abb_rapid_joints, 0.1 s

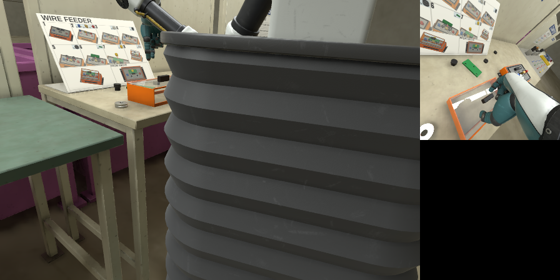R joints 21 16 104 -20 -110 59, 447 -411 1005, 0 0 -100, 29 -96 0, 33, tips 15 14 124, 15 80 125, 6 43 74, -10 40 66, -21 39 60. Torso joints 417. Base. Camera -6 410 1089, 25 -89 -38, -96 -29 6
MoveAbsJ [21.0,16.5,104.1,-20.2,-109.8,59.4], vmax, fine, tool0;
g_MoveTo 32.7;
Set_thumb [15.3,13.7,124.3];
Set_index [15.0,79.6,125.4];
Set_middle [5.7,43.3,74.1];
Set_ring [-9.8,40.2,65.8];
Set_little [-21.1,38.9,59.8];
Set_torso [417.1];
Set_base [0.0,0.0,0.0];

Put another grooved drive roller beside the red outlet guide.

MoveAbsJ [23.1,6.8,103.1,-28.7,-107.0,52.7], vmax, fine, tool0;
g_MoveTo 32.8;
Set_thumb [15.1,13.8,124.3];
Set_index [15.0,80.0,125.4];
Set_middle [5.7,43.3,73.8];
Set_ring [-9.9,40.3,65.3];
Set_little [-20.8,38.9,59.8];
Set_base [-0.1,0.0,0.0];
